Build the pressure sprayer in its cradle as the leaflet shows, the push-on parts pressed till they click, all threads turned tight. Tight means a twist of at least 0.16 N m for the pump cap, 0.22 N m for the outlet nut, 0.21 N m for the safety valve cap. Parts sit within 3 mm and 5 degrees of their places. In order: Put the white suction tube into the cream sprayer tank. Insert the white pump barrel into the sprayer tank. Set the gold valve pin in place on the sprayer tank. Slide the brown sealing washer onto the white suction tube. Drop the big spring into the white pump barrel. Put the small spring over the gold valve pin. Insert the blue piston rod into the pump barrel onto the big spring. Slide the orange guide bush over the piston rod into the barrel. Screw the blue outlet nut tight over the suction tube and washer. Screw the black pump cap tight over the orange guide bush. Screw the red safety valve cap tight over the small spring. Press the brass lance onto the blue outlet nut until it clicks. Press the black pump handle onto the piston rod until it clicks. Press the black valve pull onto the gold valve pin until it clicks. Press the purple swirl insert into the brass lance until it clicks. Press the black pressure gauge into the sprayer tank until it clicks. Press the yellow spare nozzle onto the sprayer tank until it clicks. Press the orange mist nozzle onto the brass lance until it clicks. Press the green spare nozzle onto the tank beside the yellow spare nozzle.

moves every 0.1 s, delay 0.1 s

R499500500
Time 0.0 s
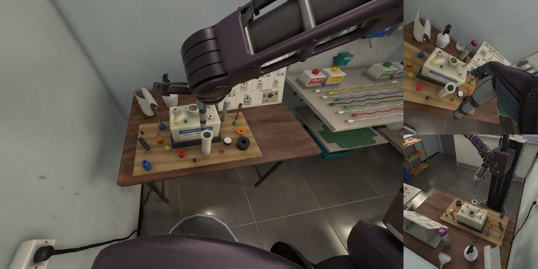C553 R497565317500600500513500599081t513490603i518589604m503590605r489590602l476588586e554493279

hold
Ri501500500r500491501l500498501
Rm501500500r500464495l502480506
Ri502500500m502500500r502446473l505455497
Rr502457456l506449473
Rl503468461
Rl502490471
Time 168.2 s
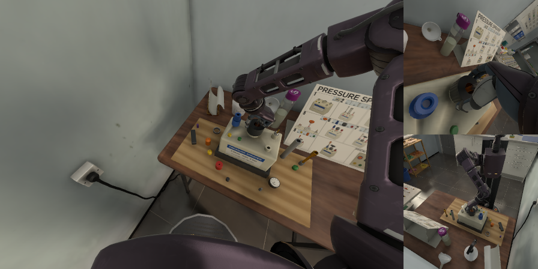C553 R547600336500600500595501531063t514501605i520577605m505577606r492534549l481534545e561512292

R499500499501442500500e562519476
R499500499501442501500t499501500r500501503e572534470
R499499500501442501500l500500501e571545464
R499499500501442500500r500501503l501500501e563548460
R500499500501441500500r500500502e551545459
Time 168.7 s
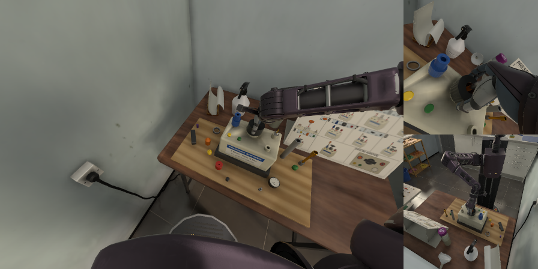C553 R546601336499600499537501593062t513502605i520577605m505577606r492535553l481534548e585522282

R501499500501445500500
R501500500501450500500r500499501l500499501
R499500500501456500500
R499500500500459500500e505505494
R500499501500461500500e506518497
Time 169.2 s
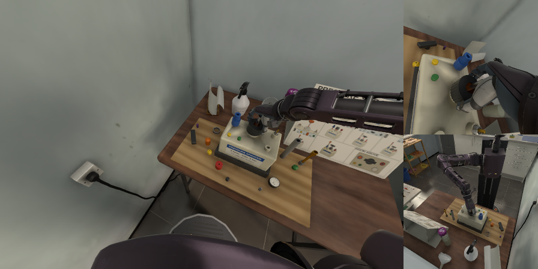C553 R547600336500600500450501587062t513502605i520577605m506577606r492534555l482533550e600533268

R500500501500460500500e506531500
R500500500501469501500
R499499499501483501500
hold
hold
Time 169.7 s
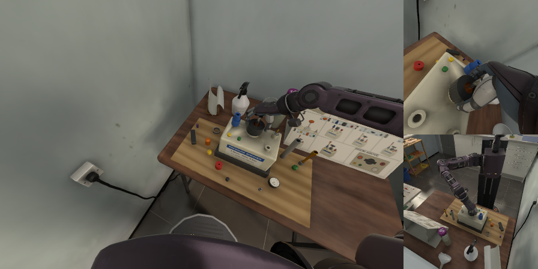C553 R547600336499600500420499560062t513502605i520577605m506577606r492534555l482533550e601542268

R498500499
Rt500505500i500496500m500495500
hold
R499500499i500496500m500495500
Rt500499500i500495500m500500499
R499500499500500499500t500502500i500499500m500499500
Rt500510500i500497500m500495499r500500499l500500499
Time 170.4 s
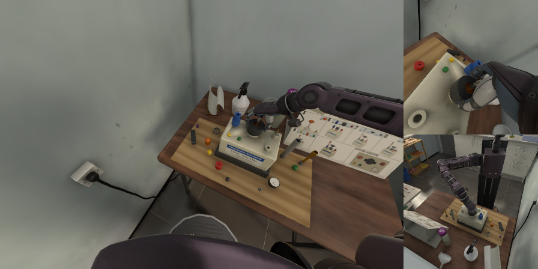C553 R547600336500600500420499560056t513504604i520573605m505573605r492534555l482533550e601542269

R499500499499504499500t501517499i499494500m500492499r500500497l501500498
R499500499499518499500t501520499i499491500m500490499
R499500499500532499500l501501498
R498500499500542500500t501519498i499490499m499489498r500500498l501500498e503501495
R498501499500547500500r500500498l500500498e502515500
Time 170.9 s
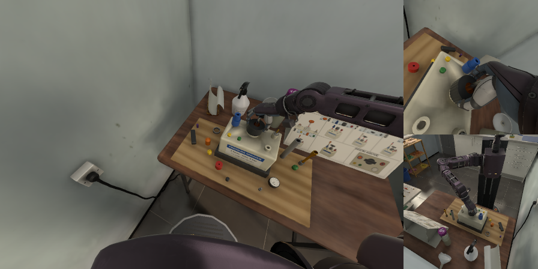C553 R547601336501600499433501575054t513507605i520573605m506573605r492534553l483533548e601539268

R499500500501551500500r500500498l500500498
R499500500501555500500e490506518
R499500500501558500500t502519498r500500498l500500498e480494529
R499500500500559500500e470478537
R498500500500559500500e457463542
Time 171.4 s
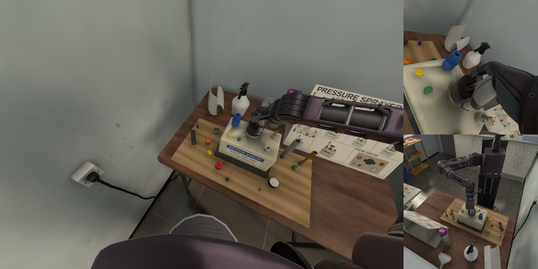C553 R547601336500600499512501599053t512507605i520572605m505573605r492534550l482533545e598543273

R498500499500559499500m500489499r500501498l500501499e444448542
R499500499500560499500e434447538
R500500499500560499500e432455531
R500500499500560499500e436469524
R500500499499559499500i499490500r499501499l500501499e442481519
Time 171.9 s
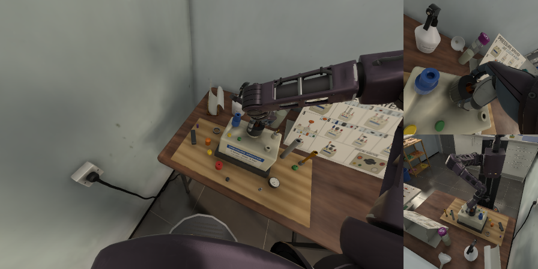C553 R547601336500600500593500538053t512507605i520572605m505573605r492535548l482534543e567519293

R499500499500554500500e451490515
R498499499500536500500
hold
hold
hold
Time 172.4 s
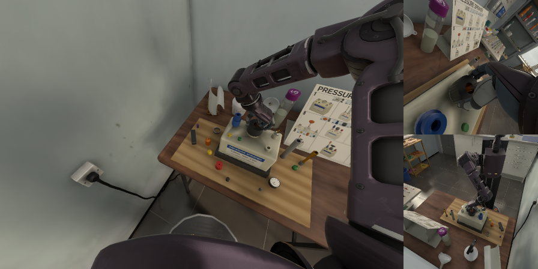C553 R547601336500600500598500478053t513506605i520572605m505572605r491535547l482535542e555517297

R498500499500498500500t501514499i499493500m500493499
R498500499500495500500t500504500i500498500m500498500
R498499499500494500500t500499500i500501500m500501500
R499499498500491500500t499496500i500503500m500503500
R499499499500479500500i500503500m500503500e504490494
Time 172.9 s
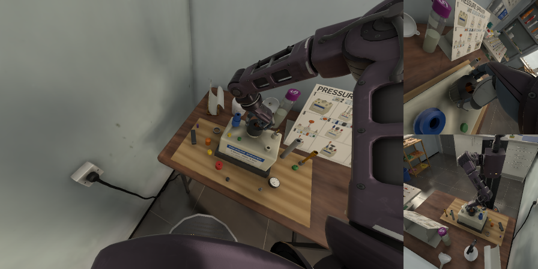C553 R547601336500600500599500483056t514505605i520573605m505573606r491535547l482535542e555516297

R499499499501464500500
R499499499501452500500r500499502l500500501
R499500498500446500500r500499505l500498504e536496482
R499500499500442500500r500499504l500499503e556512478
R498500499500441500500l501499505e571530473
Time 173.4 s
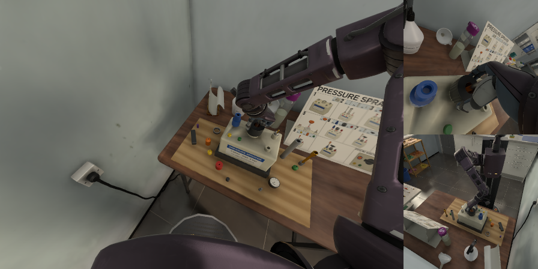C553 R547601336500600500587500550062t513502605i520576605m505576606r491534550l481534545e569513290

R499499500501442500500r500500502e573541467
R499499500501442500500l501499503e568547461
R500499500501442500500r500500502e558548458
R501499499500443500500r500500502l500500501e541534462
R501500500500447500500l500500501
